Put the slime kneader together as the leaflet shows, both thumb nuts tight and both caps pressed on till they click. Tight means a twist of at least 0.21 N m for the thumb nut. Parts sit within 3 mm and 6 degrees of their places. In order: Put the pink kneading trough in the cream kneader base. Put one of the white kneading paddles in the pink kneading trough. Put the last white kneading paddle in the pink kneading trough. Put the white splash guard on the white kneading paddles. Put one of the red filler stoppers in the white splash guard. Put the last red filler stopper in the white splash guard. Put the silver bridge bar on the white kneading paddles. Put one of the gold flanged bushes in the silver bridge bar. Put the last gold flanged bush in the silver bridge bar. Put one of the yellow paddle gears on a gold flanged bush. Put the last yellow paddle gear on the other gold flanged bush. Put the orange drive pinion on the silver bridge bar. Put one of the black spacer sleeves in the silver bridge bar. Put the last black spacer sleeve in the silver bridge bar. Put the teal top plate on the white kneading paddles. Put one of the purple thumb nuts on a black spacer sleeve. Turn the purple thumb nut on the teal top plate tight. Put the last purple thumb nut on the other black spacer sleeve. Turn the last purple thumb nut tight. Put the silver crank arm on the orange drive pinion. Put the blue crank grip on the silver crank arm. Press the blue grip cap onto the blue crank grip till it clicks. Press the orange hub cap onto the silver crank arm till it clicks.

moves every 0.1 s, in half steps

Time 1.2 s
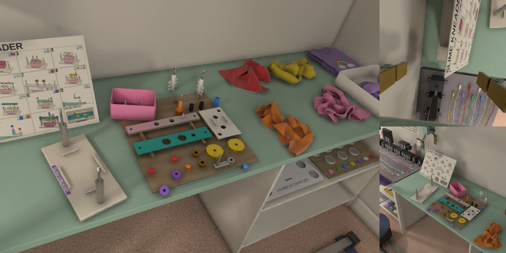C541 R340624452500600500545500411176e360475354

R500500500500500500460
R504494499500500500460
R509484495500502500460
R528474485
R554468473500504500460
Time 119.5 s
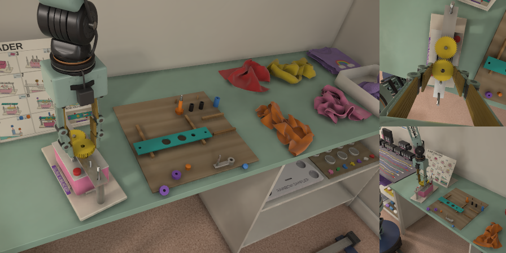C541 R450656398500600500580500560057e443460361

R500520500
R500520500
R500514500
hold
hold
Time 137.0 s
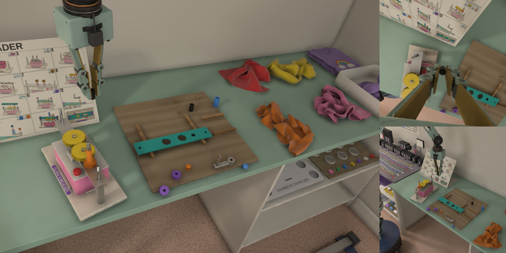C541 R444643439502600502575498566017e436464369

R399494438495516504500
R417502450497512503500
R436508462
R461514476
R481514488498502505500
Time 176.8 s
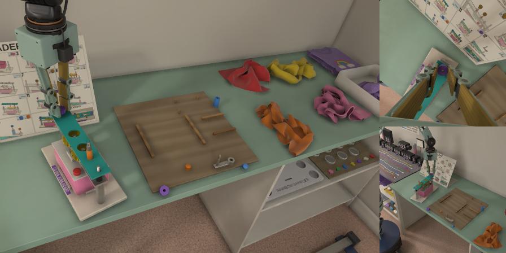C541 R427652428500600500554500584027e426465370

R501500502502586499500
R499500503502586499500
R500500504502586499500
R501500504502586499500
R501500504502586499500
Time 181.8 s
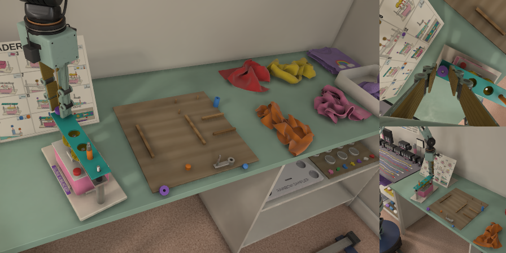C541 R427652429500600500586500449034e425465370

R499500498500416500500
R500500500500414500500
R500500500500414500500
R500500500500416500500
R500500500500416500500
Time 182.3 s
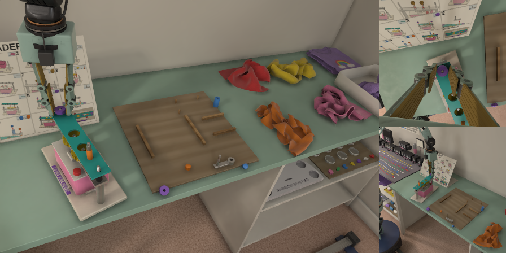C541 R427652428500600500597500523034e425465370

R500500500500414500500
R500500500500414500500
R500500500500414500500
R500500500500414500500
R500500500500414500500
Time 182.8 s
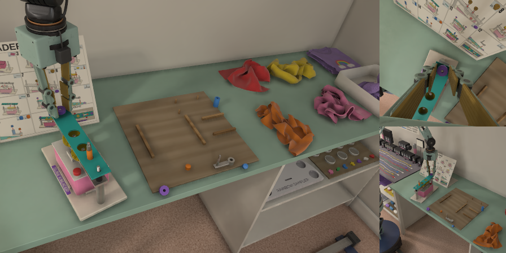C541 R427652429500600500553500585034e426465370

R500500500500416500500
R500500500500416500500
R500500500500414500500
R500498500500414500500
R500500500500414500500
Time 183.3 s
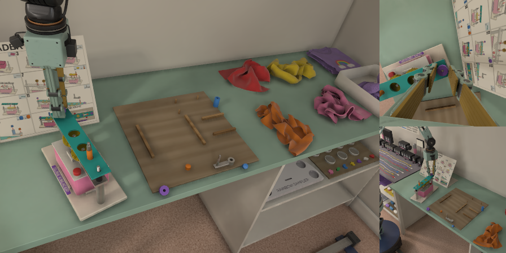C541 R427652429500600500479500598034e426465370

R500500500500416500500
R500500500500416500500
R500500500500414500500
R500500500500426500466
R500500500500458500500
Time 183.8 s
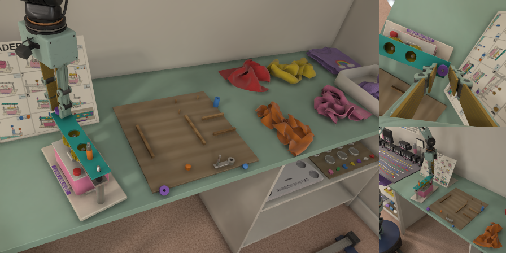C541 R427652429500600500419500558034e425465370

hold
hold
hold
hold
R500500500500514500500
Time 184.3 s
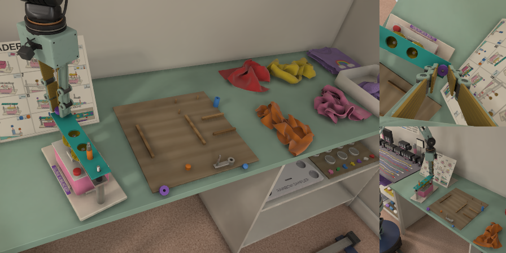C541 R427652429500600500416500554027e425465370

R500500500500544500500
R500500500500572500500
R500500500500586500500
R500500500500586500500
R500500500500584500500
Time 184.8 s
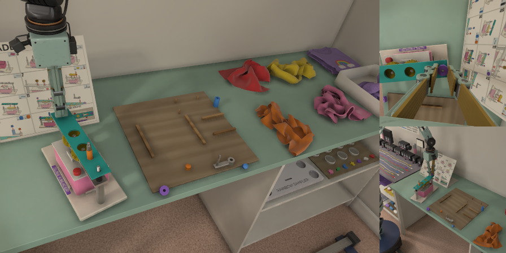C541 R427652428500600500467500594027e426465370

R501500502500584500500
R501500502500586500500
R501500502500586500500
R501500502500586500500
R499500503500586500500
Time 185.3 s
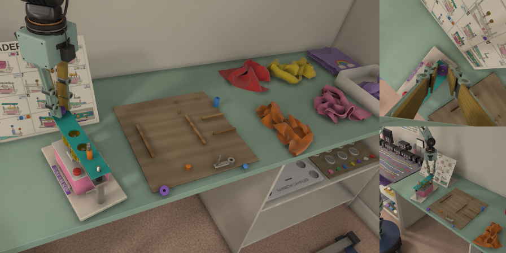C541 R427652428500600500542500591027e426465370

R499500503500586500500
R499500503500586500500
R501500502500586500500
R501500502500584500500
R501500504500584500500
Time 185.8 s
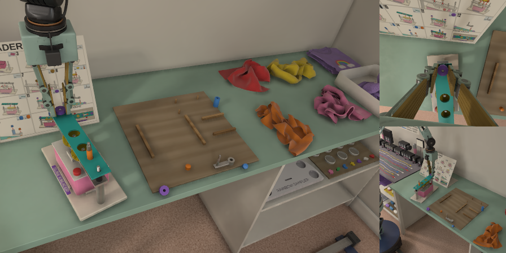C541 R427652428500600500593500536027e426465370

R501500504500586500500
R501500504500586500500
R501500504500586500500
R501500504500586500500
R501500504500586500500
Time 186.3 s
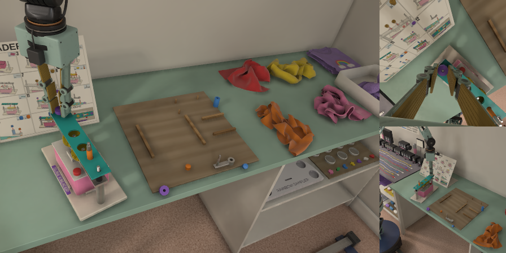C541 R427652428500600500592500461027e426465370

R501500504500584500500
R501500504500584500500
R503500503499586498500
R503500503499586498500
R503500503499586498500
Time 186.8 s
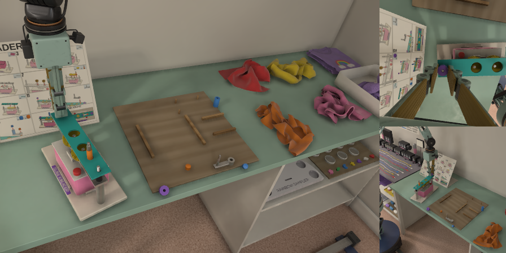C541 R427652428500600500539500408027e426465370

R503500503499586498500
R503500503499584498500
R503500501500584500500
R503500501500586500500
R503500501499586498500
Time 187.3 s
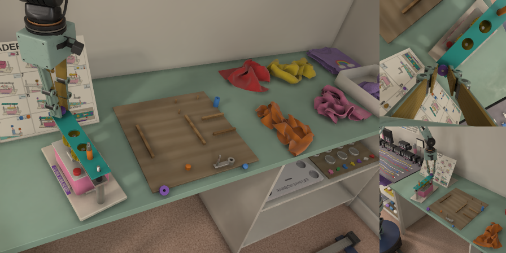C541 R427652428500600500464500407027e425465370

R503500501499586498500
R503500501500586500500
R503500501500584500500
R503500501500584500500
R503500501500586500500
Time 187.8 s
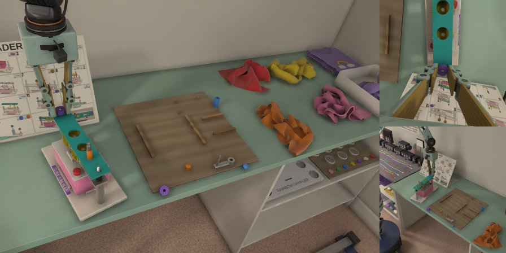C541 R427653429500600500409500458027e425465370

R503500501500566500500
hold
R502500499500506500500
hold
R502500499500500500510
R502500499500500500507
